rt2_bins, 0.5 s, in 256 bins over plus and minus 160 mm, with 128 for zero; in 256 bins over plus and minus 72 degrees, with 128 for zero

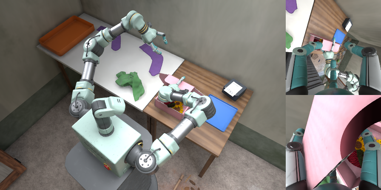R 611 -22 155, 76 6 -65, -65 -4 -76, 142, tips 0 -84 146, 71 41 147, -71 41 147. L 618 148 425, 35 -50 -79, 78 -31 54, 66, tips 0 41 147, 35 -21 147, -35 -21 147. Base. Camera -207 -428 1345, 43 38 -81, 64 -77 -2

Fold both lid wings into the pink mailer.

0 118 127 167 126 149 128 0 128 129 129 128 128 128 128 128 128 128 128 128 128 128 128 136 128 128 128 128 128 128 128 128 128 128 128 128
